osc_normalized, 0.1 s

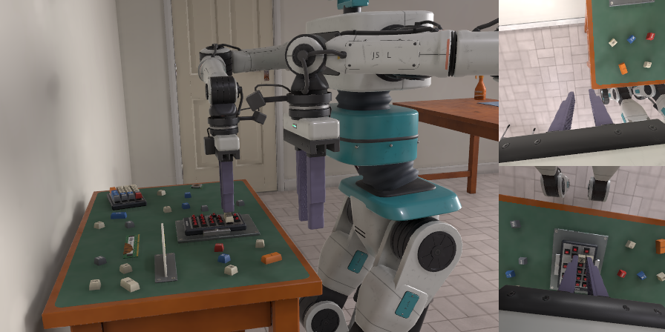R 402 62 838, 0 0 -100, 6 100 0, 18. L 330 410 912, 0 0 -100, 0 -100 0, 33. Base. Camera 607 1160 1181, -22 -95 -22, -97 24 -4

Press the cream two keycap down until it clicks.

[0.000, 0.000, 0.000, 0.000, 0.000, 0.000, 1.00, 0.000, 0.000, 0.000, 0.000, 0.000, 0.000, 0.49, 0.000, 0.000, 0.000]
